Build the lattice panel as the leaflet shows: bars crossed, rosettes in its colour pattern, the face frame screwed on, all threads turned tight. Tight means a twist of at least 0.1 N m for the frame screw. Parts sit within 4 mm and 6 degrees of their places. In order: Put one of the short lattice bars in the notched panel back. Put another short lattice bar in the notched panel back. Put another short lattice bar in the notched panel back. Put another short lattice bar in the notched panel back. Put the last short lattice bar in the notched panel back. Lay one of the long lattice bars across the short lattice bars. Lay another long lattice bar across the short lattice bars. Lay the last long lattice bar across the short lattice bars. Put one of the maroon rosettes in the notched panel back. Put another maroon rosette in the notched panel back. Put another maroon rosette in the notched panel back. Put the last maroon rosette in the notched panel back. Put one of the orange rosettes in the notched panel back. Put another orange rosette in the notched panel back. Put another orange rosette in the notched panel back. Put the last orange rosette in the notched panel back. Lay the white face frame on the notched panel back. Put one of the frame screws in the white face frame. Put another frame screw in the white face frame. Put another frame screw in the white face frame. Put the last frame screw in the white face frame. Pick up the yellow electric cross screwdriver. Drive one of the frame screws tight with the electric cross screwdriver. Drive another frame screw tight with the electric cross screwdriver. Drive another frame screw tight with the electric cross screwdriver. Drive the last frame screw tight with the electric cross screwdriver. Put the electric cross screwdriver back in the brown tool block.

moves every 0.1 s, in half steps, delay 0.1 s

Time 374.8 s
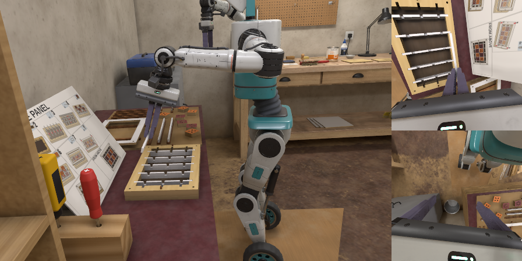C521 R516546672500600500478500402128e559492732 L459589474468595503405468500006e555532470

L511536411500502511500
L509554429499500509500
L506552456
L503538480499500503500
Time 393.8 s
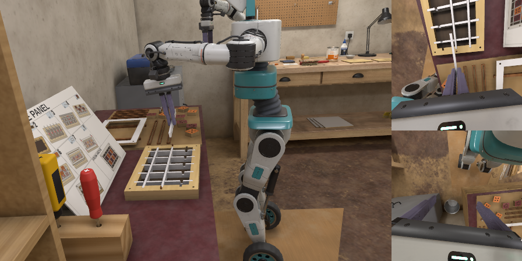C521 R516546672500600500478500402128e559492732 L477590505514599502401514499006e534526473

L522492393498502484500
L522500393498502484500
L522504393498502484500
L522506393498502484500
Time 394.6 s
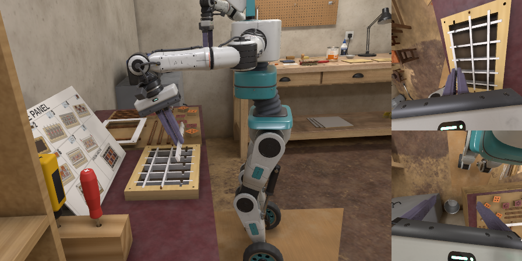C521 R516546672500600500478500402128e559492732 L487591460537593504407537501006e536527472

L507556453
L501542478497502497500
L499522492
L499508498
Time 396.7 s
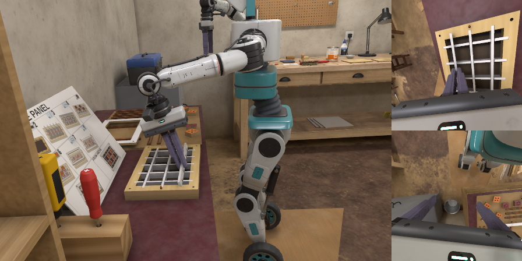C521 R516546672500600500478500402128e559492732 L488605451523597500403523502006e546528471

L500506500500500525500
L500506500501500521500
L500506500502500516500
L500508500501500510500
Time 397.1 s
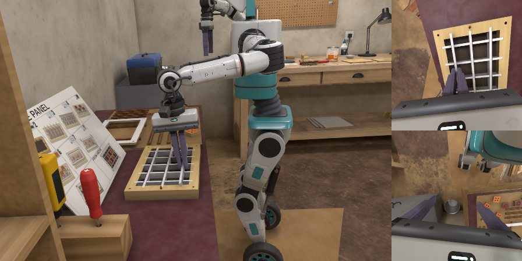C521 R516546672500600500478500402128e559492732 L488606450506600500400506502006e556529470

L500510500500500506500
L500512500
L501510502501500502500
hold
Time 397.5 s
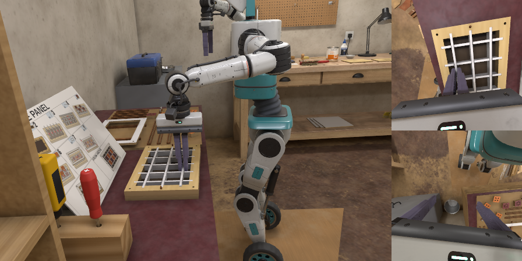C521 R516546672500600500478500402128e559492732 L488608450500600500400500502006e560530470

L502502499
hold
hold
L502502499500500500511
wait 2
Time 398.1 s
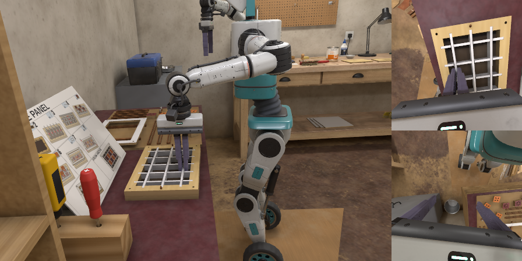C521 R516546672500600500478500402128e559492732 L488609451500600500400500502006e560530470

hold
hold
hold
L498492501
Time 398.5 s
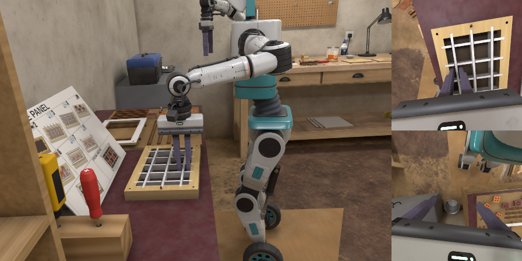C521 R516546671500600500478500402128e559492732 L489609451500600500400500502017e560530470

L498480501e500506500
L501470508e504508501
L500468525
L503466550500500500540
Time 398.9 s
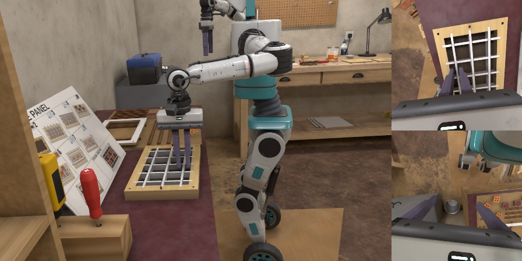C521 R516546671500600500478500402128e559491732 L488603453499600500400499502017e561531471

L505464579500500500540
L505462598500500500540
L505464604502498499537e504502501
L506466606e500508500
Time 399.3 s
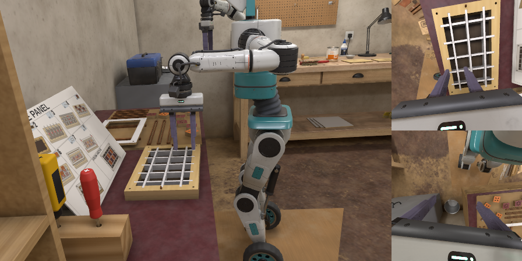C521 R516546672500600500478500402128e559491732 L489596469499600499400499502056e564530471

L506470608502500499500
L505476611
L506486612
L504490613
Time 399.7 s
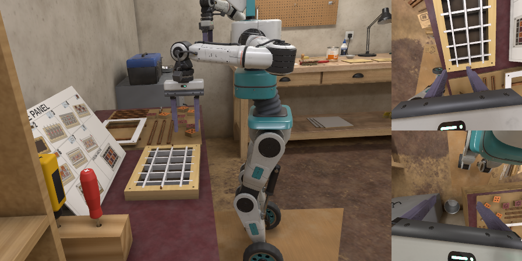C521 R516546672500600500478500402128e559491732 L490590493499600499400499501061e563530471

L504492613e448496497
L504492613502498499500e433496502
L503492611e423492504
L503494611
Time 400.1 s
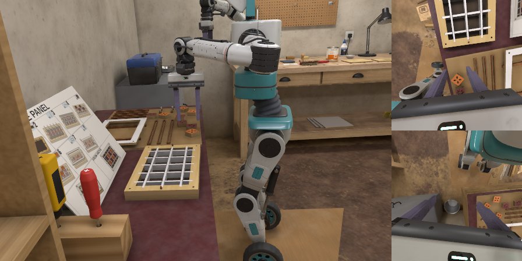C521 R516546671500600500478500402128e559492731 L491588517499600499400499500061e551529470

L504504613
L503518605
L503542592
L504554571
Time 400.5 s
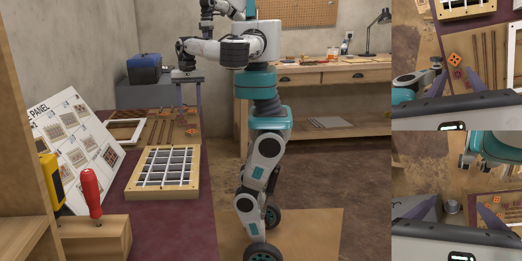C521 R516546672500600500478500402128e559492731 L491591540499600499400499500061e530525474

L504550541502500499500
L500534517
L499516504
hold
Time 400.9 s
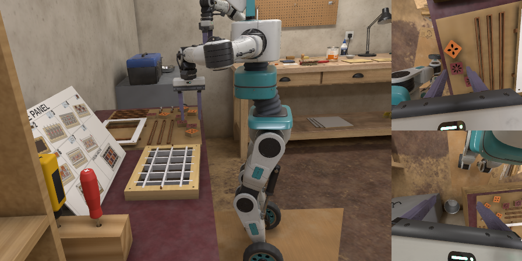C521 R516546671500600500478500402128e559492731 L492600549500600500400500500061e519526479

hold
L500516500500498500500
L501530502
L501536502
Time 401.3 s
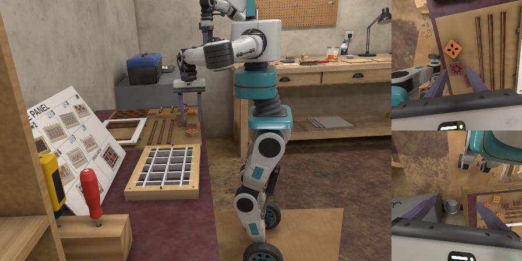C521 R516546672500600500478500402128e559492732 L492602549500600500400500500061e519526479

L500532500
L500520500
hold
L500500500
